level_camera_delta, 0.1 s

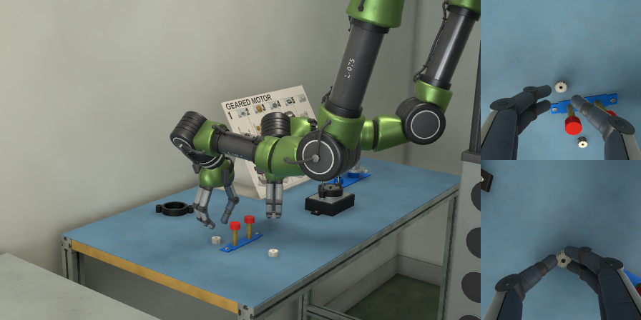R 95 605 1679, 0 100 0, -6 0 -100, 9, tips 0 -13 145, 12 13 146, -12 14 147. L -48 586 1559, 0 100 0, 81 0 59, 27, tips 0 23 145, 12 -21 147, -12 -21 146. Base. Camera 646, 0 27 96, 100 -1 0

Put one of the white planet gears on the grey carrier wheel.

R500496500500500500491t500511495i500490496m500489496 L500500500500500500501t500500500i500500499m500500500 B500500500
